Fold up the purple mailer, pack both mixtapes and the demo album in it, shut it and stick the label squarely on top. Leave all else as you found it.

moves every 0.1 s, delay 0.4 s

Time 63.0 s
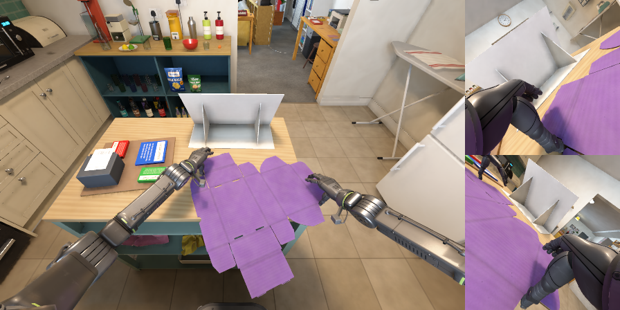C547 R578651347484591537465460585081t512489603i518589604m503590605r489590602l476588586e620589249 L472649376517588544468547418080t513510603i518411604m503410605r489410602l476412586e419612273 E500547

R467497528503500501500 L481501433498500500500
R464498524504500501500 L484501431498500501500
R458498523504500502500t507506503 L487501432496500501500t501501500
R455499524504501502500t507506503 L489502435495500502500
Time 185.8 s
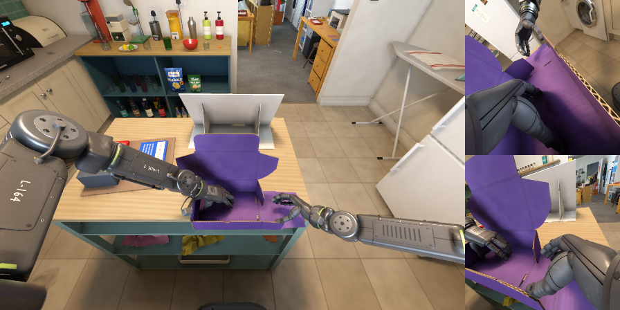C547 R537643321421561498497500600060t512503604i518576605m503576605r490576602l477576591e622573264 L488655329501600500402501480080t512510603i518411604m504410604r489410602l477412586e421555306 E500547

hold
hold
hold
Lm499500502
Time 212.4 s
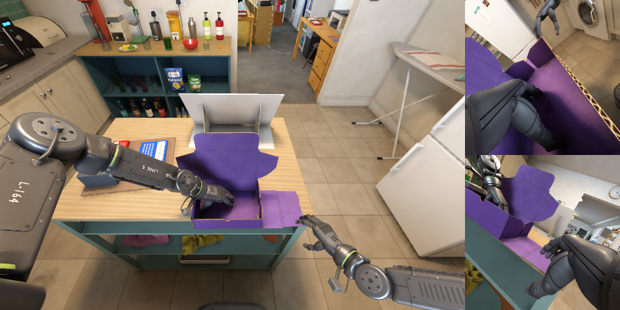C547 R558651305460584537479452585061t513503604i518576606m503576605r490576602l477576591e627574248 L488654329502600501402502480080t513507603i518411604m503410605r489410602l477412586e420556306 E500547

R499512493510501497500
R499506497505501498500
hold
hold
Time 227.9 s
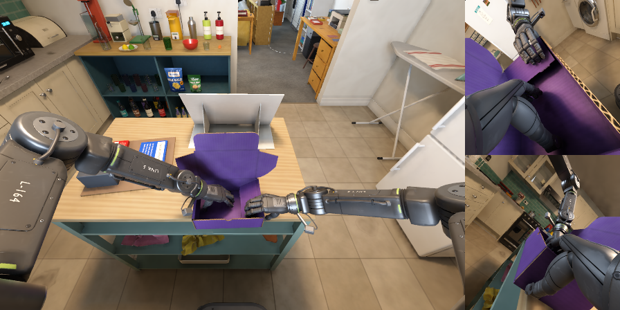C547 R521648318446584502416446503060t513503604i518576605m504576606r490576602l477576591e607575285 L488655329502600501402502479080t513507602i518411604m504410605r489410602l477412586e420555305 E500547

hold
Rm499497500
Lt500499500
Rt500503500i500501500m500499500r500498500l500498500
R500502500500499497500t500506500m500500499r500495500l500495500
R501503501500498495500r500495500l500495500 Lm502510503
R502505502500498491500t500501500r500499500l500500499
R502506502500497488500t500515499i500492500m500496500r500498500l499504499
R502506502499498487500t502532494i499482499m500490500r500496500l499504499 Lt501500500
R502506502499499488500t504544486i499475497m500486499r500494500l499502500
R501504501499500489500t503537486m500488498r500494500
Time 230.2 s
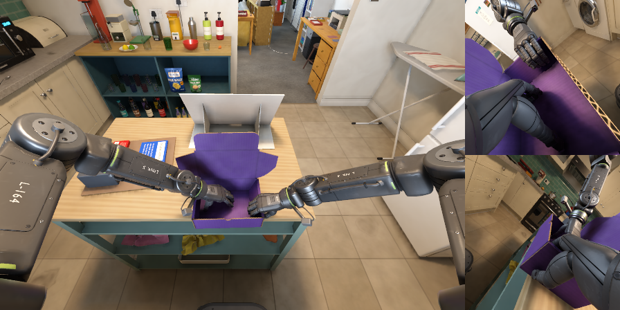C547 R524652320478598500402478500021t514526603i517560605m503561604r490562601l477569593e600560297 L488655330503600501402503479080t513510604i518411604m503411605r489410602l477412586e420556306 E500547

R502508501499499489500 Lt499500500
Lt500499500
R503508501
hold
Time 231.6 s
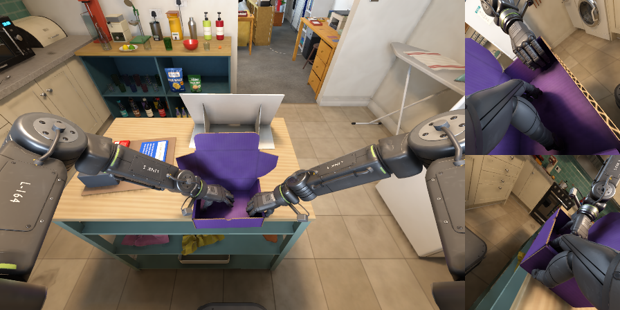C547 R524651320493600501400493498020t515527603i519559604m504560604r489560601l477572592e591551303 L488655330502600501402503479080t513509603i518411604m503410605r489410602l477412586e421556306 E500547

hold
hold
hold
Lm503511502
hold
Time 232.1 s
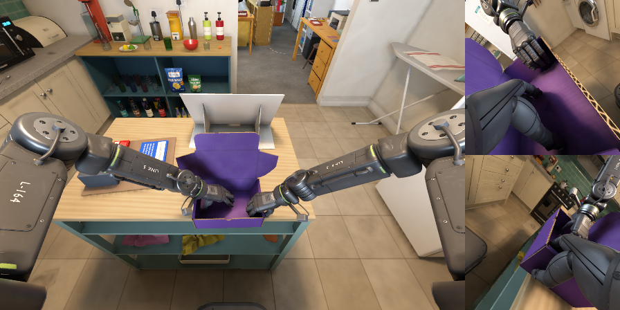C547 R524651320493600500400493498020t515527604i519559604m504560604r489560601l477572592e591551303 L488655330502600501402502479080t513509603i518411604m503410605r489410602l477412586e421556306 E500547

hold
hold
Lm503512502
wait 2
Rt501520492i499489498m500494499r500498500
Rt500499500i500499500m500499500r500499500
Ri500501500m500501500r500501500l500501500
Rt500498500i500501500m500501500r500501500
Rt500498500i500501500m500501500r500501500l500503499
Rt500497500m500501500r500501500l500503499
Rt499491500i499502500m500503500r500503500l500504499
Rt498491500i498502500m499503501r500504500
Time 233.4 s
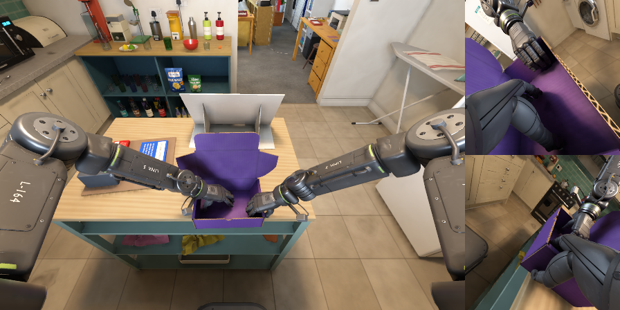C547 R524652320494600500400494498025t516525604i519563605m504563604r489563602l477573592e590551303 L488655330502600501402502479080t513509603i518411604m504410605r489410602l477412586e421556306 E500547

Rt498493501i498502501m499503502r500503501l501500500
Rt498497501i498501501r500502501l500498501
R500501499l500497501 Lm502511503
R499501499500500499500l500496500 Lt499498501
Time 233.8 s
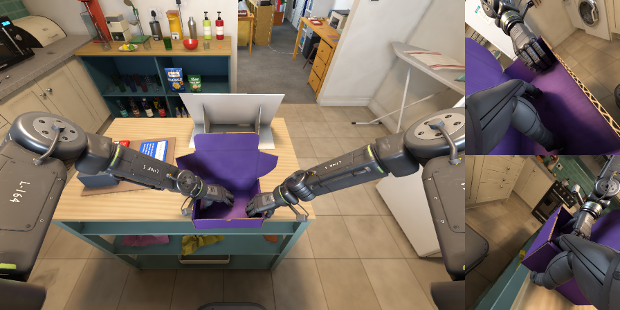C547 R525653320495600500400495498034t515520604i519567605m504567604r489567601l477577591e590551303 L488655329502600501402502479080t513509603i518411604m504411605r489410602l477412586e420555305 E500547

R498502500500500498500r500499500l499498500
Ri500498500r500498500l499498500 Lt499498500m502510502
R498502501500500498500l500496500e495502503
R498502501500500498500i500498499m500498499l500495500e498501501 Lm502509502
Ri500498499 Lt499498501
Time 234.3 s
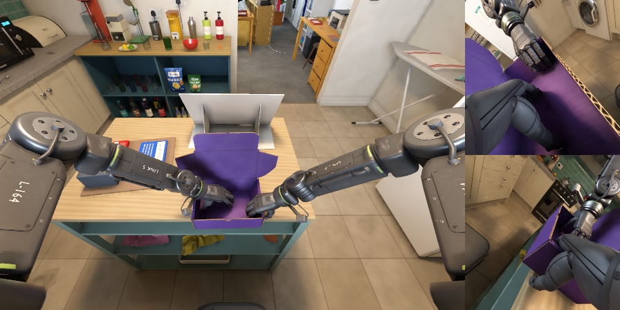C547 R525653320496600500400496499042t513515605i517570606m503570606r489570602l477574592e589551303 L488654329502600501402503479080t513508603i518411604m504411606r489410602l477412586e420555305 E500547

Ri500498499m500499499l500497500
R500501499500500499500 Lt500498501
Lt500499500m502508501
hold
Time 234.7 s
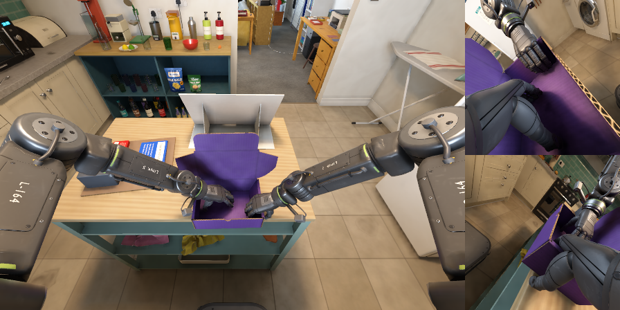C547 R524654320498600500400498498041t513515605i517569606m503570606r489568602l477569592e588551304 L488655329503600501402503479080t513507603i518411604m504411606r489410602l477412586e420556305 E500547

hold
Ri501499501
Rm500499501
Ri501498501 Lm501507502
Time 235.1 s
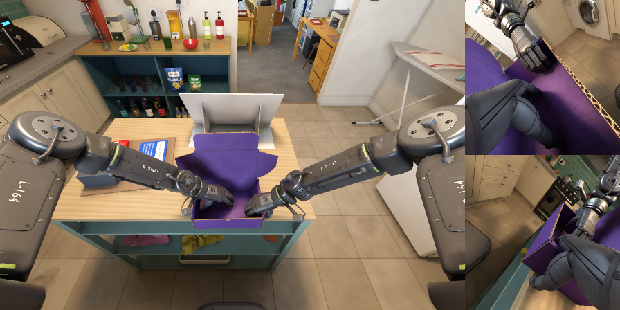C547 R524654320499600500400499499040t513515605i517568605m503569605r489568602l477566592e587551304 L488654329502600501402503479080t513507604i518411604m504411606r489410602l477412586e420555305 E500547

Lt501499500
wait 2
Rm501500500r500498500 Lt501499501m502507502
Rr500497500
Rt500501500m500498500r500498500l500499500
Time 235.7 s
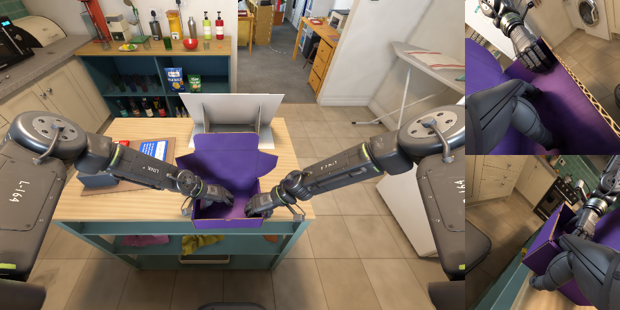C547 R524654320499600500400499499040t513515605i518567606m503568605r489568602l477566592e587551304 L488654329502600501402502479080t512507603i518411604m503411605r489410602l477412586e420555305 E500547

Rt500505500m500495500r500500499l500496500 Lm502506502
Ri500499500 Lt502500500
Rt500505500m500500499l500496500
Rt500504500m500501500l500496500
Rt500505500r500500501l500501500
hold
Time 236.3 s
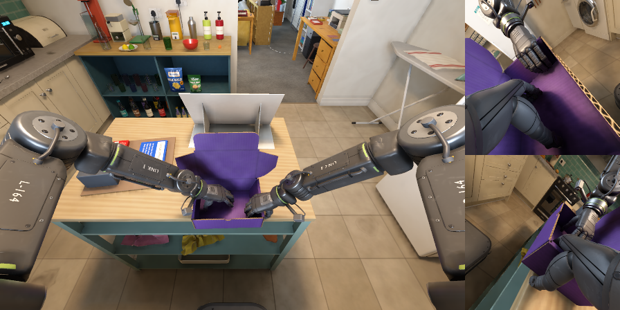C547 R524654320499600500400499499039t513516605i518567606m504568605r489567602l477565592e587551304 L488654329502600501402502479080t513506604i518411604m503411605r489410602l477412586e420555305 E500547

Rt499504500
Rt499504500
Rt500504500 Lm502505502
Rt500505500
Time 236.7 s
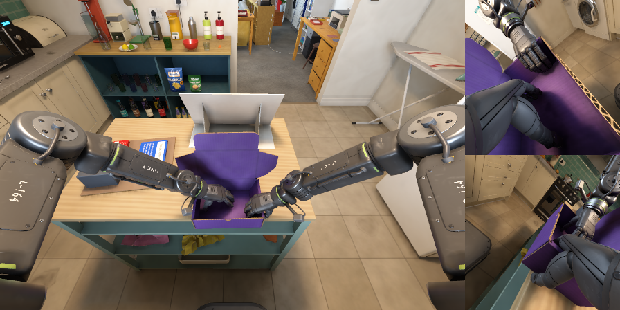C547 R524654320499600500400499498033t513522605i518567606m503568605r489567602l477562592e587551304 L488654329502600501402502480080t513506604i518411604m504411605r489410602l477412586e420555305 E500547

Rt501512496i500492499m500496499r500498499
Rt503527487i499483497m500491498r500495499l500499500 Lm501505501
R500501500t506538476i499475494m500487497r501493499l500498500
Ri499476493
Rt506537477i499476493m500488497r501494499l500497500 Lt502500500
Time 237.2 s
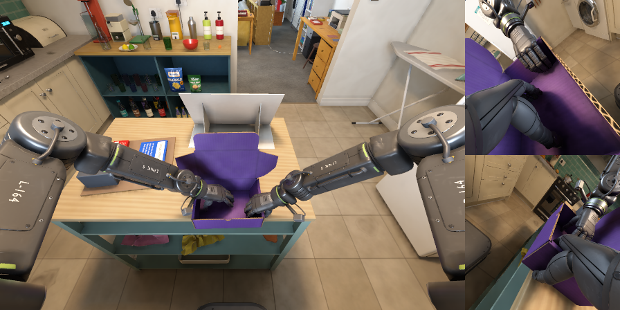C547 R524654320499600500400499498029t513527605i518568606m503569605r489567603l477564592e587551304 L488654329502600501402502479080t513506604i518411604m504411606r489410602l477412586e420555305 E500547

Rr500494499 Lm502504502
Ri500482495r500495499l500498500 Lm502503502
Rm500495499
Ri500485496r500496500l500501500 Lt502499500m502503502
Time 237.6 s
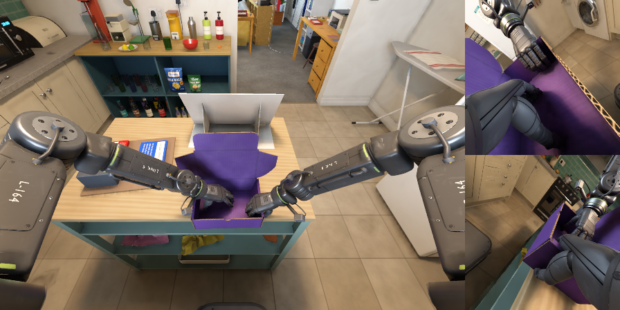C547 R524654320499600500400499498017t513532603i517561604m503562604r490563602l477562592e587551304 L488654329502600501402502480080t513507603i518411604m503412605r489410602l477412586e420555305 E500547

Lm502502502
R498499499500501501500
R499498499500501502500r500499500
Lm502501501
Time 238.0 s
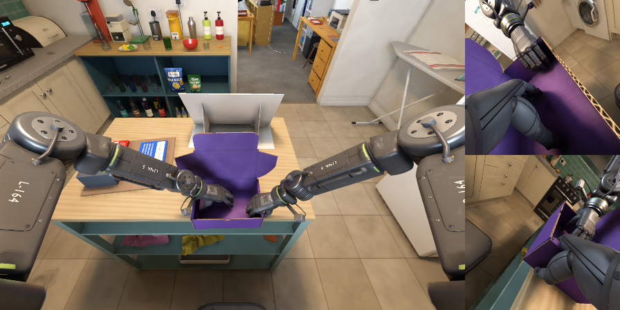C547 R524654320499600500400499498013t513533603i518558604m503559604r490559601l477560592e587551304 L488654329502600501402502479080t513507603i518411604m503412605r489410602l477412586e420555305 E500547

R499497499499500502500t505534478l501499500
R500497498499500503500
hold
R500497499 Lm501501501
Ri500485495 Lm501500501
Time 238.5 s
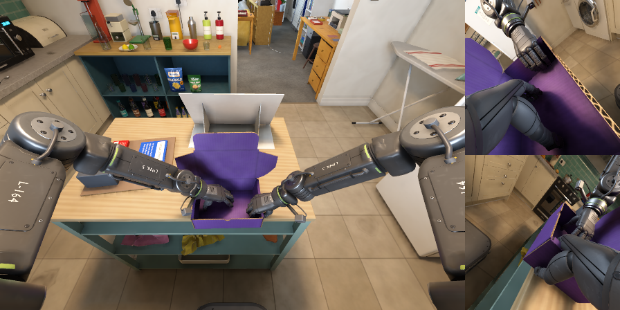C547 R525654320499600501400499499013t513533603i518558604m503559604r490559602l476561592e588551304 L488654329502600501402503479080t514507603i518411604m504412605r489410602l477412586e420555305 E500547

Lt500499500
Rt505536477i499481494m501492498r500494499l500498500
hold
hold
Rt505536476i500484494m500495498r500495499l500498500
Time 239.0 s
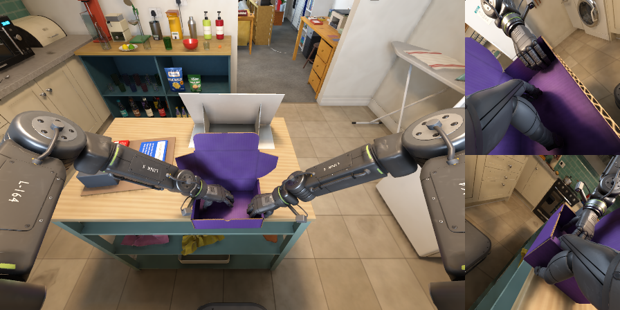C547 R525654319498600500400498498012t513534603i518558605m503559604r490559602l477560592e589551303 L488654329502600501402502480080t514507603i518411604m504411605r489410602l477412586e420555305 E500547

Rl500498500 Lm500500502
Rl500498499
Rr500498499l501500500
Rm500497499
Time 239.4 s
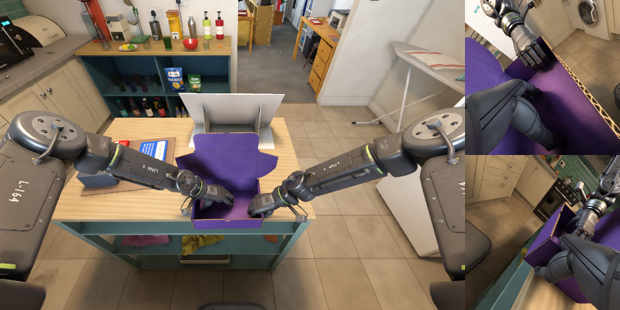C547 R525654320498600500400498498009t513534603i517555604m504556604r490556602l477559592e589551303 L488654329502600501402502479080t514507603i518411604m504411605r489410602l477412586e420555305 E500547

Lm500499501
R499497499r500498499l500499500 Lt499500500
Ri499487495r500497499
hold
